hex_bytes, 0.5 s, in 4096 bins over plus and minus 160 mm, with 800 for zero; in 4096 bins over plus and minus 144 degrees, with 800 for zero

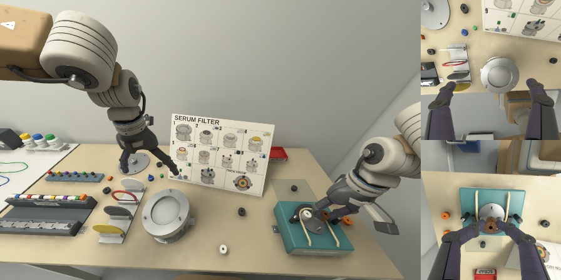R 327 416 176, -1 100 0, -100 -1 3, 15, tips 0 -16 145, 0 15 146. L -176 325 262, 0 100 0, 100 0 -4, 126, tips 0 75 146, 0 -74 147. Base. Camera 555, 0 63 78, 100 0 0

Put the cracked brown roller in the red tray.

28B6F17D18017F980CFFA8007E081D800841834804800802800800800000800800800800800800800800800
